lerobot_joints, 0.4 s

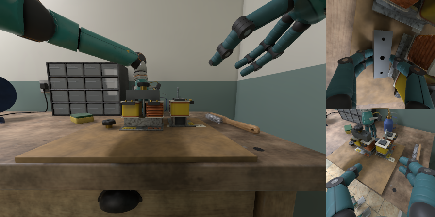R joints 74 32 -11 136 60 -99 115, 449 -6 182, 48 67 -56, 81 -58 0, 85, tips 0 -51 145, 12 50 147, -12 51 147. L joints 115 70 -93 75 -60 81 -118, 575 271 36, -10 -23 -97, -79 -57 22, 32, tips 0 26 145, 12 -23 147, -12 -23 146. Torso joints 406. Base. Camera 184 35 116, 92 38 -12, 38 -92 0
{"right_j1.pos": 74.0, "right_j2.pos": 32.2, "right_j3.pos": -11.3, "right_j4.pos": 136.1, "right_j5.pos": 59.8, "right_j6.pos": -98.9, "right_j7.pos": 115.2, "right_grip.pos": 67, "right_thumb_x.pos": 0.0, "right_thumb_y.pos": -51.4, "right_thumb_z.pos": 145.2, "right_index_x.pos": 11.5, "right_index_y.pos": 50.2, "right_index_z.pos": 146.9, "right_middle_x.pos": -11.5, "right_middle_y.pos": 50.8, "right_middle_z.pos": 146.8, "left_j1.pos": 115.0, "left_j2.pos": 70.4, "left_j3.pos": -92.9, "left_j4.pos": 75.3, "left_j5.pos": -59.8, "left_j6.pos": 81.0, "left_j7.pos": -118.1, "left_grip.pos": 25, "left_thumb_x.pos": 0.0, "left_thumb_y.pos": 26.0, "left_thumb_z.pos": 145.1, "left_index_x.pos": 11.5, "left_index_y.pos": -22.8, "left_index_z.pos": 146.6, "left_middle_x.pos": -11.5, "left_middle_y.pos": -23.3, "left_middle_z.pos": 146.4, "t1.pos": 406.2, "forward.pos": 0.0, "left.pos": 0.0, "turn_left.pos": 0.0}

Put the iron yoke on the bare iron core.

{"right_j1.pos": 74.0, "right_j2.pos": 32.2, "right_j3.pos": -11.2, "right_j4.pos": 136.2, "right_j5.pos": 59.8, "right_j6.pos": -99.0, "right_j7.pos": 115.3, "right_grip.pos": 67, "right_thumb_x.pos": 0.0, "right_thumb_y.pos": -51.5, "right_thumb_z.pos": 145.2, "right_index_x.pos": 11.5, "right_index_y.pos": 50.7, "right_index_z.pos": 146.6, "right_middle_x.pos": -11.5, "right_middle_y.pos": 51.5, "right_middle_z.pos": 146.3, "left_j1.pos": 115.7, "left_j2.pos": 70.2, "left_j3.pos": -92.5, "left_j4.pos": 74.0, "left_j5.pos": -59.6, "left_j6.pos": 82.5, "left_j7.pos": -118.6, "left_grip.pos": 13, "left_thumb_x.pos": 0.0, "left_thumb_y.pos": -8.5, "left_thumb_z.pos": 128.3, "left_index_x.pos": 11.5, "left_index_y.pos": 3.0, "left_index_z.pos": 135.9, "left_middle_x.pos": -11.5, "left_middle_y.pos": 2.6, "left_middle_z.pos": 135.5, "t1.pos": 406.3, "forward.pos": 0.1, "left.pos": -0.2, "turn_left.pos": 0.0}
